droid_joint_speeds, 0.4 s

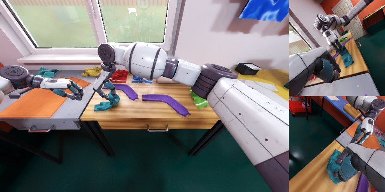R joints 119 10 -79 86 92 -79 -27, 693 202 833, 5 -26 -96, -19 94 -27, 5, tips 21 41 154, 30 66 155, 6 65 154. L joints 86 77 -52 96 135 -61 -72, 691 401 826, 12 -34 -93, -29 88 -36, 0, tips 19 -52 152, 30 -65 155, 6 -65 154. Torso joints 268. Base. Head 0 42. Camera 265 0 1223, 74 0 -67, 0 -100 0

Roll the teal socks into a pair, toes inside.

[0.16, -0.33, -0.17, -0.25, -0.07, -0.31, 0.10, 1.00, 0.000, 0.000, 0.000, 0.000, 0.000, 0.000, 0.000, 0.000, 0.000, 0.00, 0.00, 0.00, 0.00, 0.00, 0.00, 0.00, 1.00, 0.000, 0.000, 0.000, 0.000, 0.000, 0.000, 0.000, 0.000, 0.000, 0.000, 0.000, 0.000, 0.000, 0.00, 0.00]
